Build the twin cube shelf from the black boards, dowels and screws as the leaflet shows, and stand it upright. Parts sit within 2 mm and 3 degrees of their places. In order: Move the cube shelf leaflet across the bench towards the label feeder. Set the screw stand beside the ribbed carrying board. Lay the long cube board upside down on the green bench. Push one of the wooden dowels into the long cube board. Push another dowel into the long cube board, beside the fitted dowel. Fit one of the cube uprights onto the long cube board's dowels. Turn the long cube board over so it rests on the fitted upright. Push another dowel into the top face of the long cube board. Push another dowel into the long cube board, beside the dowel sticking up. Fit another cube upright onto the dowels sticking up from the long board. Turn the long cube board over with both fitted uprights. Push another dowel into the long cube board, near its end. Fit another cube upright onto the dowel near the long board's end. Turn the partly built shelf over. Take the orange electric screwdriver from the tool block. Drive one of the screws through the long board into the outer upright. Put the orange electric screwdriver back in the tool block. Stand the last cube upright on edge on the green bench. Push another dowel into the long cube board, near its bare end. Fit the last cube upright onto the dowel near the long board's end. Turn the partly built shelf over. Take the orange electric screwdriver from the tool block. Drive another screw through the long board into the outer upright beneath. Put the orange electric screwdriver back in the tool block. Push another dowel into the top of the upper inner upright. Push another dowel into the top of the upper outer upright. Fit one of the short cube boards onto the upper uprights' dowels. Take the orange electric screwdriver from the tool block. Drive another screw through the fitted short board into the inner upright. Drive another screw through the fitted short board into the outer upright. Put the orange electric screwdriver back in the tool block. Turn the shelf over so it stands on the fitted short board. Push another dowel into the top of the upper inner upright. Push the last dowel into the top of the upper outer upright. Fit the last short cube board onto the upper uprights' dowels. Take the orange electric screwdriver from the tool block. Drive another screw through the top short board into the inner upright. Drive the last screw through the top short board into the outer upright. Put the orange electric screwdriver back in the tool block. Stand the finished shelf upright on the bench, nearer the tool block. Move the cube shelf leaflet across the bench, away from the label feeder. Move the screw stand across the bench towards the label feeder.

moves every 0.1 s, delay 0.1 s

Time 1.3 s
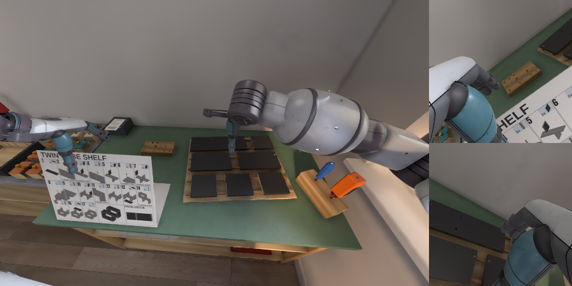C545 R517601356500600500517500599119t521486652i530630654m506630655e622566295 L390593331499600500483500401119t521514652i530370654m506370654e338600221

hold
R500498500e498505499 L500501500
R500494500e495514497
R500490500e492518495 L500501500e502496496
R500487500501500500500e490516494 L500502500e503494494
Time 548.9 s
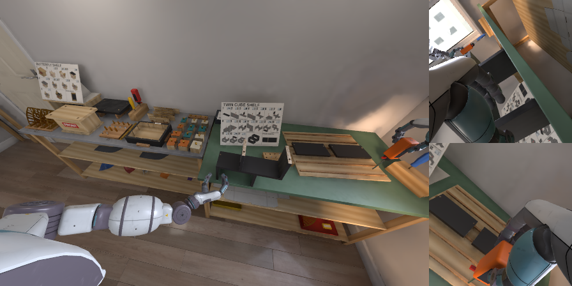C545 R710614360501600501493499600036t522529653i530585654m505585655e663569235 L500673356522499597403499522051t521478653i530407655m506407655e365617282

L506499526
L505500524
L505499522
L504500518
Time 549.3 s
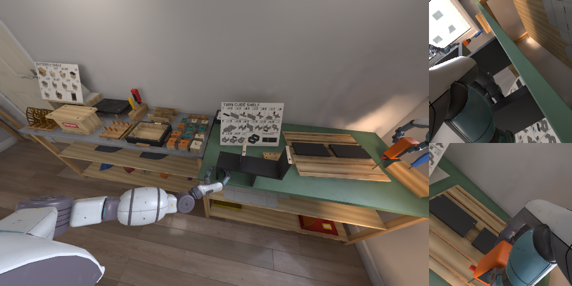C545 R710614361501600502493498600036t522529653i530585654m505585655e663569235 L502673368522499597403499522051t521478653i530407655m506407655e369618287

Rt503540486 L503500513
L501500507
L500499503
hold
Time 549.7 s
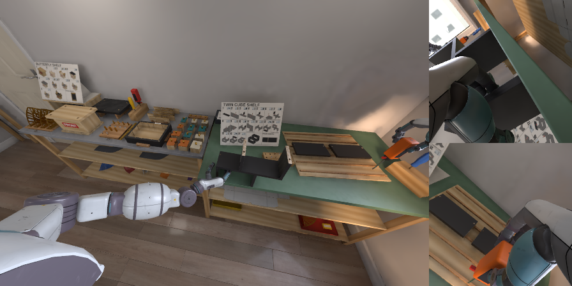C545 R710614361501600502493498600036t522529653i530585654m505585655e663569235 L504673373522499597403499522051t521478653i530407655m506407655e371618289

hold
hold
Lt500496500i500505500m500504500
Lt500494500i500506500m500505500
Li500507500m500505500
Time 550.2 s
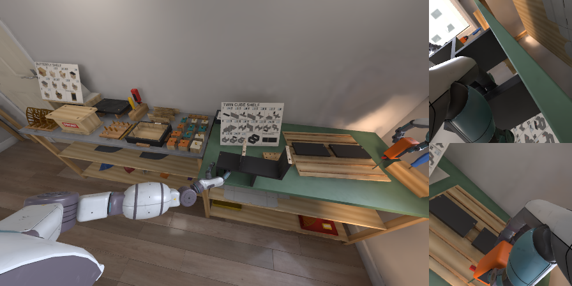C545 R710614361501600502493498600036t522529653i530585654m505585655e663569235 L504673374522499597403499522044t521475653i530410655m506410655e371618290

Lt500495500i500507500m500505500
Lt500496500i500507500m500505500
Lt500496500i500507500m500505500
L500500500t500496500i500507500m500506500
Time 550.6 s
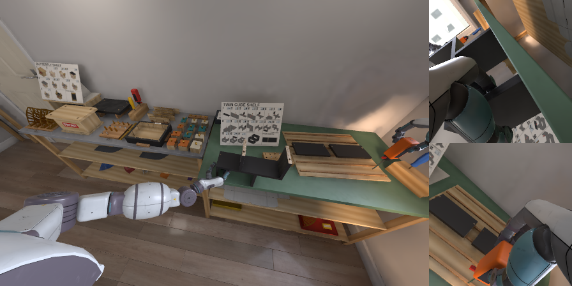C545 R710614361501600502493498600036t522529653i530585654m505585655e663569235 L504673374522499597403499522033t521470653i530418655m506415655e371618290

Lt500495500i500507500m500505500
Lt500495500i500507500m500506500
Lt500495500i500507500m500506500
Lt500495500i500502500m500506500
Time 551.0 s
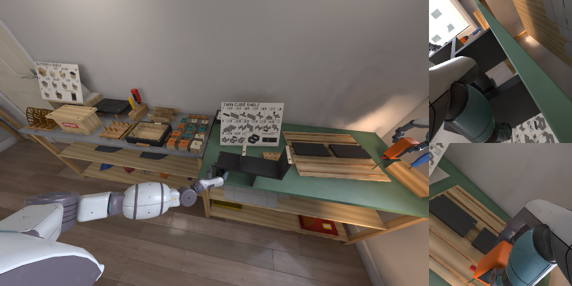C545 R710614361501600502493498600036t522529653i530585654m505585655e663569235 L504673374522499597403499522021t522465653i530425655m506422655e371618290

Lt500495500i500501499m500506500
Lt500495500m500506500
Lt500495500m500501500
Lt500499499i500502499m500502499
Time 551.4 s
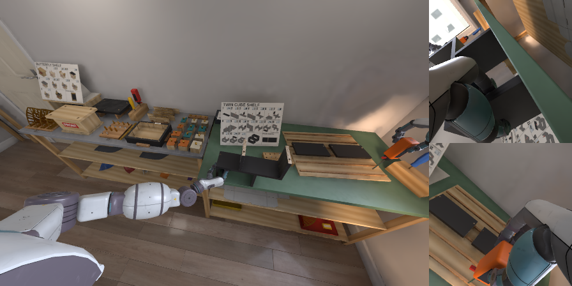C545 R710614361501600502493498600036t522529653i530585654m505585655e663569235 L504673374522499597403499522013t522460654i530426655m506427656e371618290

Lt501487496i499510497m500506497
Lt502475490i499518493m500511495
Lt504466486i499523491m501514494
Lm501513494
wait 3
L500500500500501500500
L500500500500502500500
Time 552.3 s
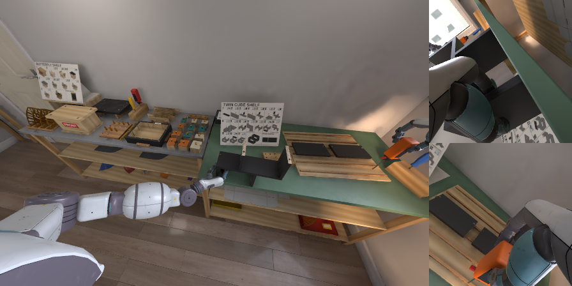C545 R710614361501600502493498600036t522529653i530585654m505585655e663569235 L504673374523499597403499523009t522457653i530428654m506428655e371618290

hold
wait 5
L501500499
hold
hold
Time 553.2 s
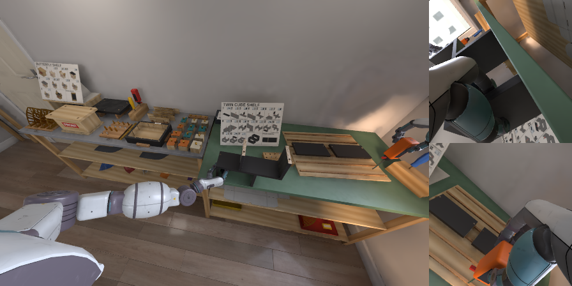C545 R710614361501600502493498600036t522529653i530585654m505585655e663569235 L504673374524500597403499524009t522458653i530429654m506428655e371618290

hold
Lt502483494i499511496m500506497
Lt500499500i500501500m500501500
Lt500501500i500499500m500499500
hold
L500499499t500500499i500499500m500499500
L499499497i500499500m500499500
L498500491t500503500i500495500m500495500
L496500486t500507500i500491500m500491500e494498496
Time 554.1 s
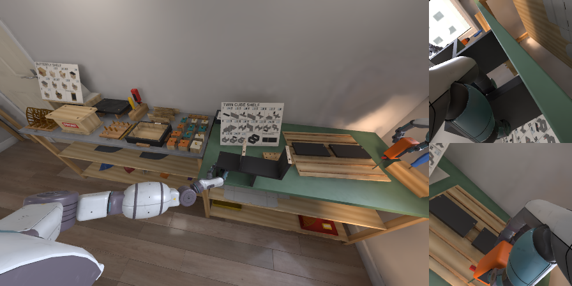C545 R710614361501600502493498600036t522529653i530585654m505585655e663569235 L504673373524500597403499524014t522461653i530427655m506427655e371618290

L495500479t500512500i500489500m500489500e492497493
L493500475t500512500i500488500m500488500
L492500468t500511500i500489500m500489500
L490501465t500506500i500491500m500492499
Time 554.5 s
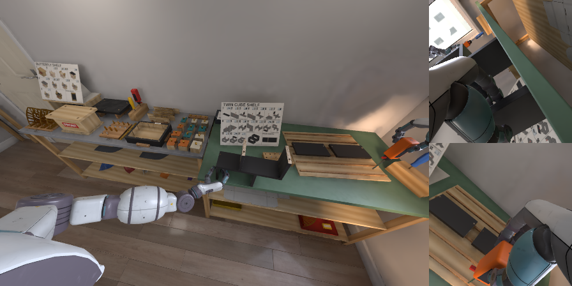C545 R710614361501600502493498600036t522529653i530585654m505585655e663569235 L502673365524500597403499524036t521471653i530415655m505415655e368617287

L491500464i500495500m500495500
L492499468
L494500475
L495500484
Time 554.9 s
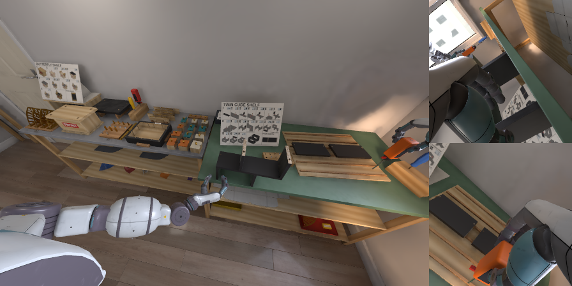C545 R710614361501600502493498600036t522529653i530585654m505585655e663569235 L498673350524500597403499524050t521477653i530407655m505407655e362616279

L498500492
hold
hold
hold
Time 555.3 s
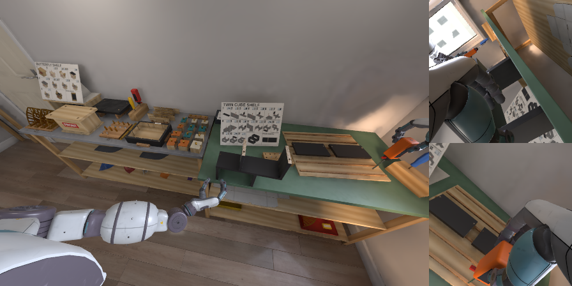C545 R710614361501600502493498600036t522529653i530585654m505585655e663569235 L497673347524500597403499524050t521477653i530407655m505407655e361616278

R495499501 L500499500501500502500e500498503
R488499503 L500499500502500505500
R477500506 L501498500503501508500
R467500509500499500500 L501498499504502511500
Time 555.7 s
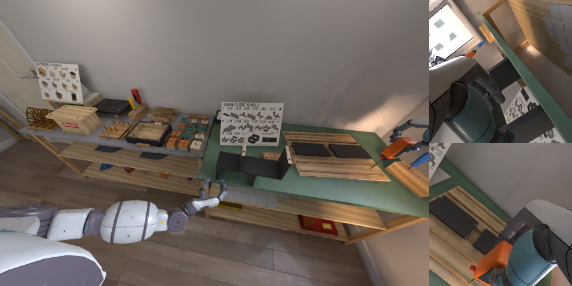C545 R705614362501600502493499600036t521529653i530585654m505585655e663570234 L498673347525499597403492525050t521477653i530407655m505407655e361615278

R458500512 L501497499506502514500
R452500514500499500500 L501497499507503516500
R450501515500499501500 L501497500507503517500
R449501515500498501500 L501497500507503517500
